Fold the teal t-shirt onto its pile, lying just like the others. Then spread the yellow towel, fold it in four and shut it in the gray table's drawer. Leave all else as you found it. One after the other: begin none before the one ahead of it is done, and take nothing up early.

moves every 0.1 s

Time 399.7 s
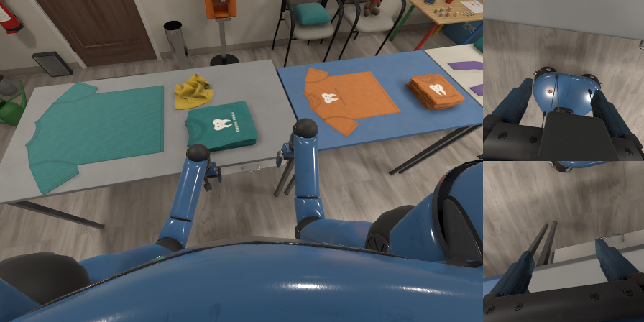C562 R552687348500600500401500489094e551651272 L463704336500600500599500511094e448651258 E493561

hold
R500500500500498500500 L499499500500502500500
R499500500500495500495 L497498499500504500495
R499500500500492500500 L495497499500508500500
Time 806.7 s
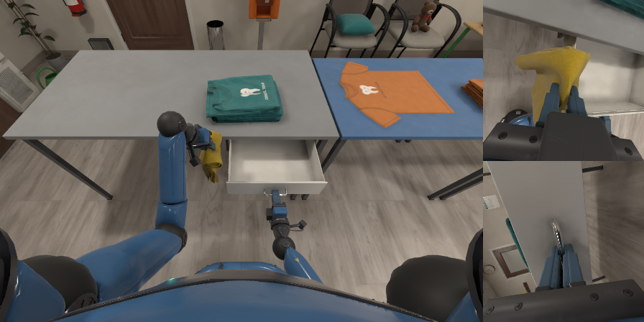C556 R535689338501524597500597476008e569648214 L471650367532588535595469493017e448647283 E500556

hold
hold
hold
hold
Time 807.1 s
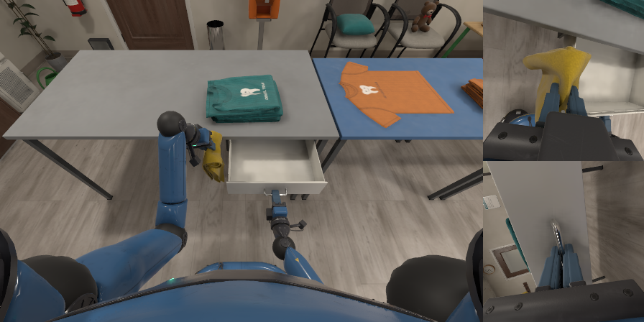C556 R535689338501524597500597476008e569648214 L471650367532588535595469493017e448646283 E500556

hold
hold
hold
hold
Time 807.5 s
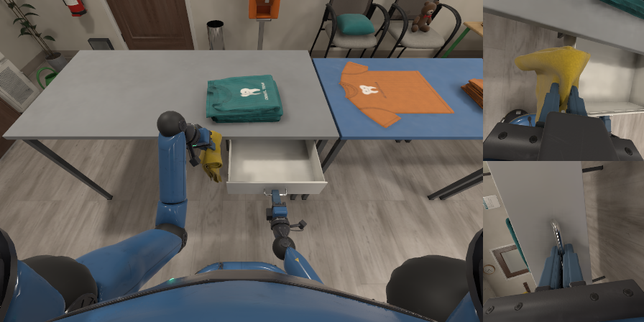C556 R535689338501524597500597476008e569648214 L471650367532588535595469493017e448646283 E500556

hold
hold
hold
hold
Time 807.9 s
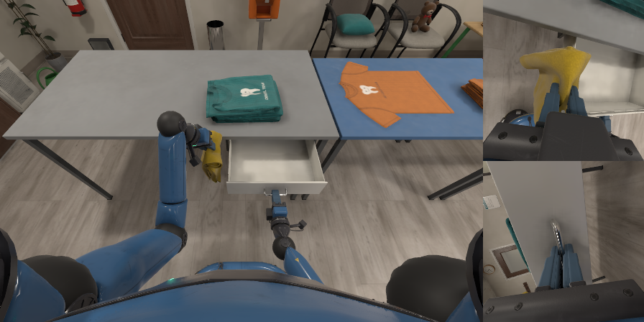C556 R535689338501524597500597476008e569648214 L471650367532588535595469493017e448646283 E500556

hold
hold
hold
hold
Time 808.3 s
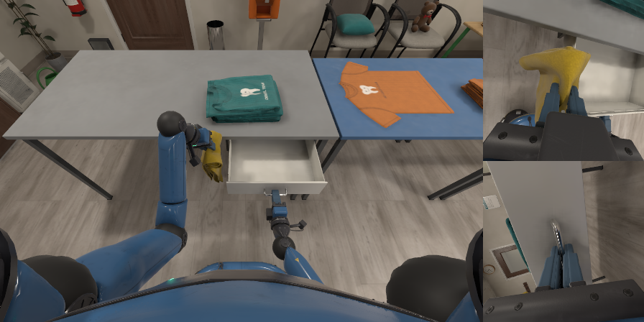C556 R535689338501524597500597476008e569648214 L471650367532588535595469493017e448646283 E500556

hold
hold
hold
hold
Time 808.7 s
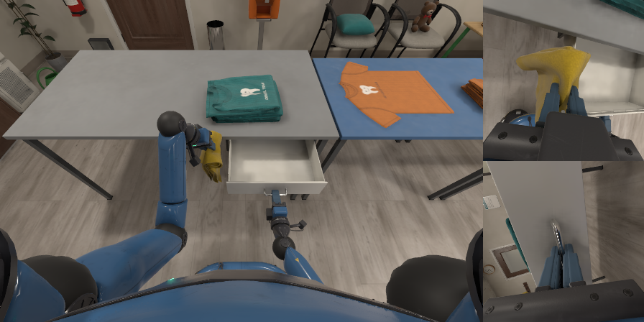C556 R535689338501524597500597476008e569648214 L471650367532588535595469493017e448646283 E500556

hold
hold
hold
hold
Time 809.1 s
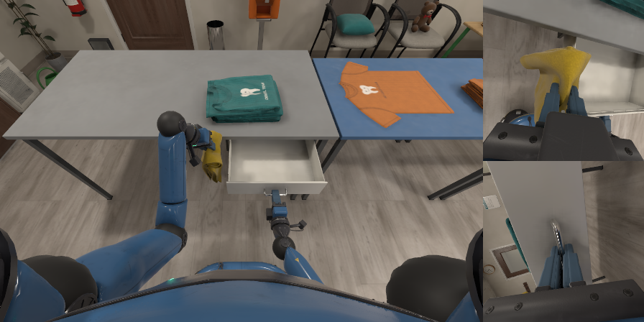C556 R535689338501524597500597476008e569648214 L471650367532588535595469493017e448646283 E500556

hold
hold
hold
hold
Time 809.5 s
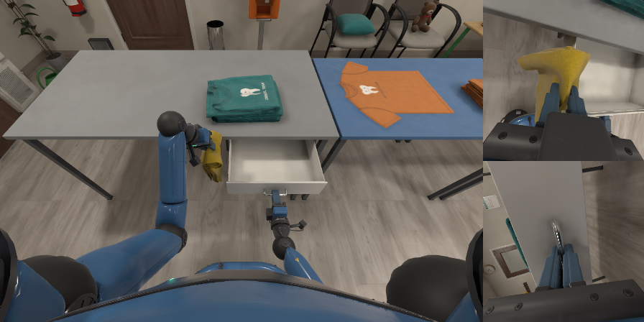C556 R535689338501524597500597476008e569648214 L471650367532588535595469493017e448646283 E500556

hold
hold
hold
L502501500500499502500
